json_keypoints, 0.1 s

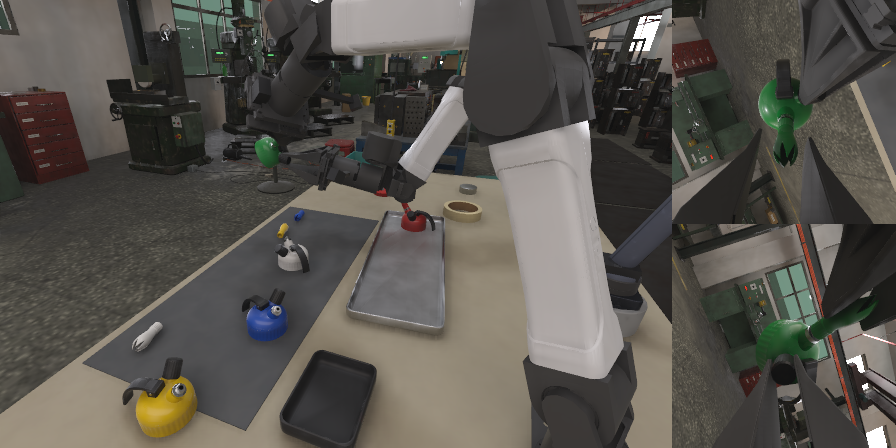R 578 21 184, 93 29 22, -18 -15 97, 18. L 563 47 243, 75 -29 -59, -39 52 -76, 36. Camera 178 583 363, 41 -81 -43, -89 -46 1
{"right": {"points": [465.7, -13.6, 157.2, 581.0, 23.7, 165.3, 574.1, 18.2, 201.8]}, "left": {"points": [472.2, 81.8, 313.1, 551.8, 61.5, 221.2, 573.8, 32.6, 263.8]}}

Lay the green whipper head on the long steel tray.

{"right": {"points": [465.8, -13.6, 157.3, 580.3, 22.8, 170.3, 575.2, 18.8, 197.1]}, "left": {"points": [469.9, 83.2, 310.4, 543.4, 53.5, 216.0, 576.1, 45.1, 260.7]}}
